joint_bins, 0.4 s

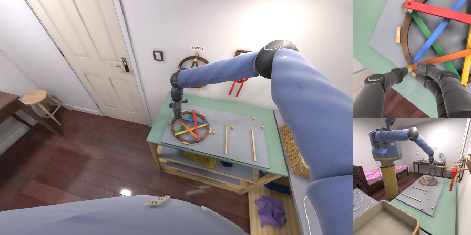R joints 90 -2 -120 82 -54 -6 -38, 773 206 92, 17 9 -98, -83 -52 -19, 17, tips 0 -20 177, 15 20 178, -15 19 178. Torso joints 877. Base. Camera 132 19 886, 60 17 -78, 27 -96 0

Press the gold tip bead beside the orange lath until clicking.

123 134 125 137 141 108 128 28 128 128 128 128 128 128 128 128 128 128 128 128 128
